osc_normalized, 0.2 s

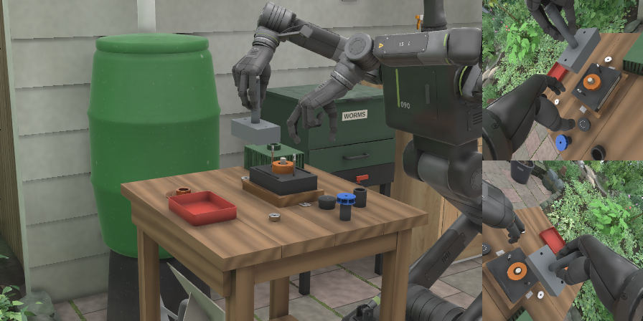R 584 -51 226, -1 0 -100, 91 42 -1, 14, tips 15 33 124, 24 62 125, 6 61 125, -10 42 56, -22 41 51. L 512 93 166, 0 0 -100, -91 42 0, 66, tips 15 -6 125, 24 -87 126, 7 -87 125, -10 -41 66, -21 -39 60. Base. Camera 1424 1340 519, -48 -84 -26, -87 50 1

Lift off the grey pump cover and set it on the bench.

[0.189, -0.169, -0.140, 0.000, 0.000, 0.000, 1.00, 0.000, 0.000, 0.000, 0.000, 0.000, 0.000, 0.000, 0.000, 0.000, 0.000, 0.000, 0.000, 0.000, 0.000, 0.000, 0.023, -0.114, -0.035, 0.000, 0.000, 0.000, -0.38, 0.000, 0.000, 0.000, 0.000, 0.000, 0.000, 0.000, 0.000, 0.000, 0.000, 0.000, 0.000, 0.000, 0.000, 0.000, 0.000, 0.000, 0.000]
